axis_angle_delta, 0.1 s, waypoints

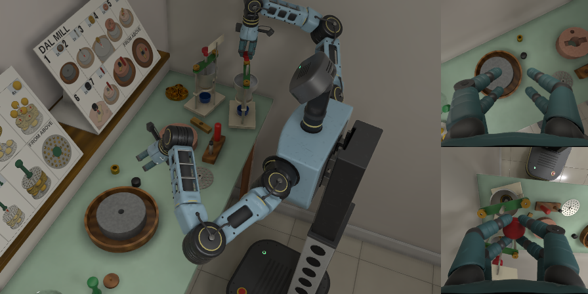R 433 -316 363, 0 1 -100, -25 97 1, 7, tips 21 -11 128, 19 13 129, -19 9 128, -19 -11 129. L 466 282 300, 55 -7 -83, -27 -96 -10, 39, tips 18 27 131, 19 -28 131, -19 -27 131, -19 27 131. Base. Camera -149 1011 1386, 31 -61 -73, -87 -49 4

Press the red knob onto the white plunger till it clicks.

right position: 0.5 -2.7 0.7; rotation: -0.23 -0.08 -0.97 1.9; gripper: 0.0; thumb: -0.2 2.5 -1.6; index: 0.0 -4.1 -3.3; middle: 0.0 -3.7 -3.2; ring: 0.0 3.9 -3.3
left position: 0.0 0.1 0.0; rotation: -0.19 0.98 -0.09 0.4; gripper: 3.9; thumb: 0.0 0.0 0.0; index: 0.0 0.0 0.0; middle: 0.0 -0.1 0.0; ring: 0.0 0.0 0.0
base: -0.1 0.0 0.0
